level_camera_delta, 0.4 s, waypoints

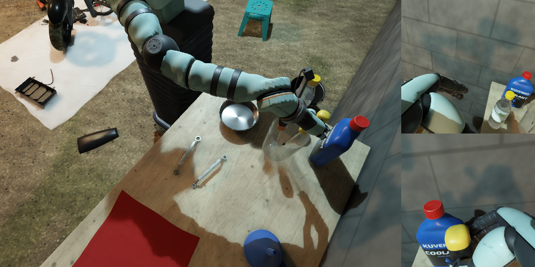R 310 502 286, 56 68 47, 52 15 -84, 27, tips 12 17 104, 18 55 105, 3 57 106. L 231 355 666, -11 64 -76, -98 -18 -1, 81, tips 13 10 103, 18 -89 104, 3 -89 105. Camera 720, -2 89 45, 100 2 0

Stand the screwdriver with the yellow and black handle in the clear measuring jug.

R499537501500500500486t501525492i500485495m501488495 L500500500500500500500
